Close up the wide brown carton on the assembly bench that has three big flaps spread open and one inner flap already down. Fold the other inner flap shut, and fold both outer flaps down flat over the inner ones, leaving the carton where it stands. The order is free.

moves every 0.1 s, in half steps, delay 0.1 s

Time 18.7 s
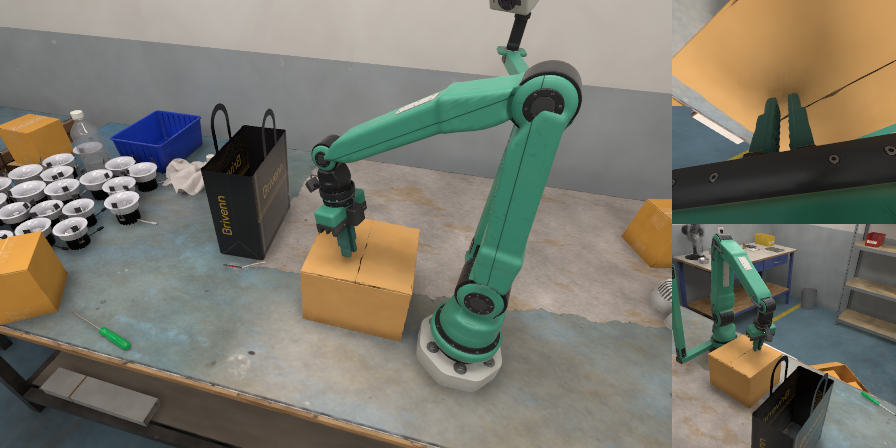C538 R513629393520597489559497581032

R472374517503500508540
R471372515503500508540
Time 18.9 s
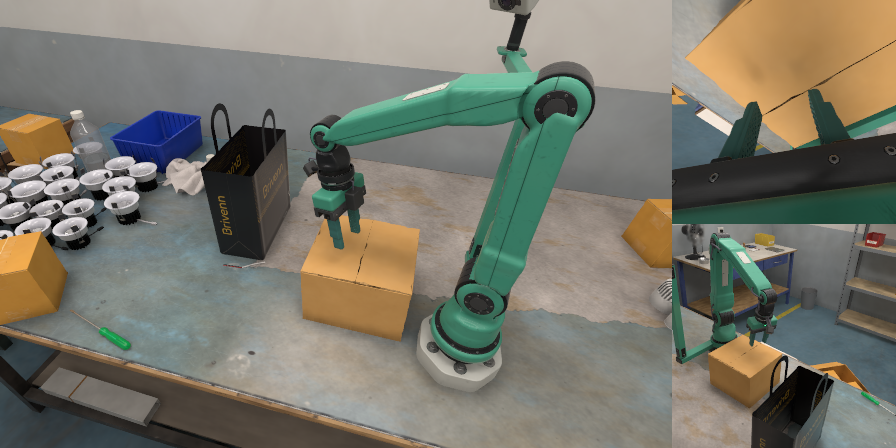C538 R510619395518598490559497581071

R474388512502500506539
R480410510504500505500
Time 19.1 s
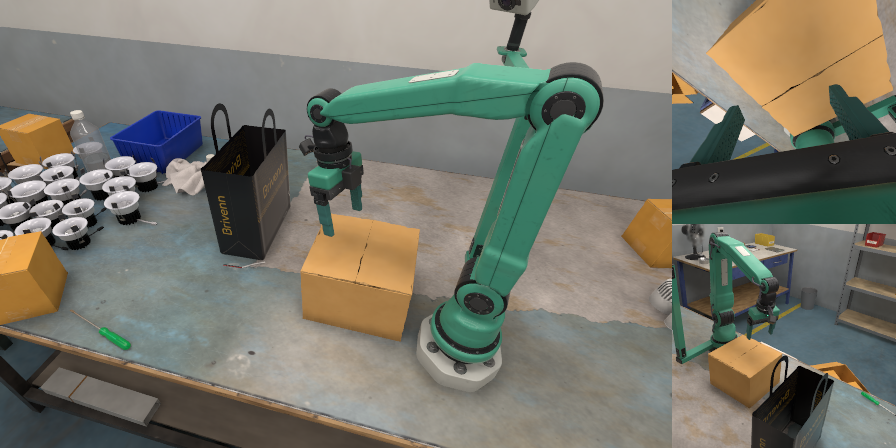C538 R509611396516598491559498581100

R488444507
R492472503501500502500
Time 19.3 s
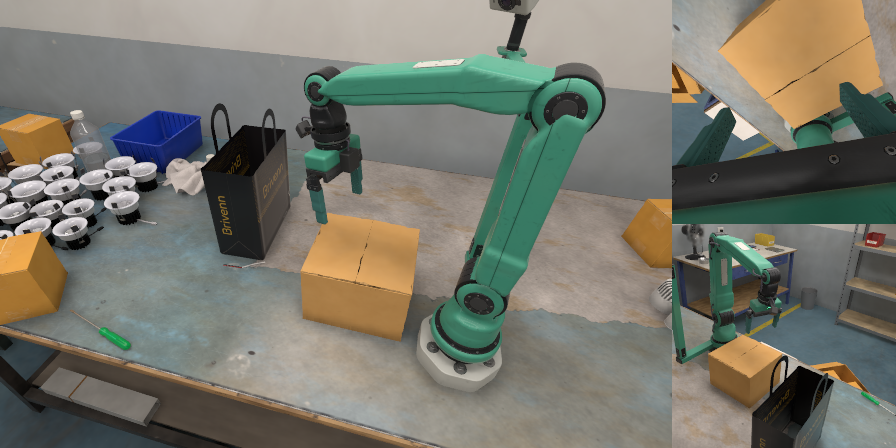C538 R507603397515599492559498581110

hold
hold
